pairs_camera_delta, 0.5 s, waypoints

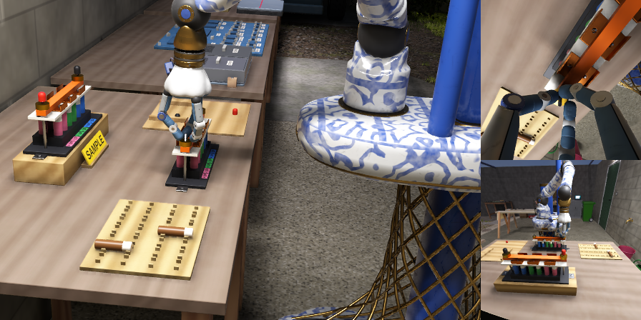R -111 -50 1263, -8 91 40, 100 7 2, 13, tips 0 -12 143, 14 -2 144, -2 16 143. Base. Camera 557, 5 -92 -39

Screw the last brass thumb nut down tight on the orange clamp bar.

position x=-1 y=+2 z=-1 rotation rx=+0.2 ry=-5.3 rz=-2.9 grip=+34 thumb thumb_x=+0 thumb_y=-19 thumb_z=+3 index index_x=+13 index_y=+18 index_z=+3 middle middle_x=-25 middle_y=-1 middle_z=+3 | base forward=+0 left=+0 turn_left=+0.0
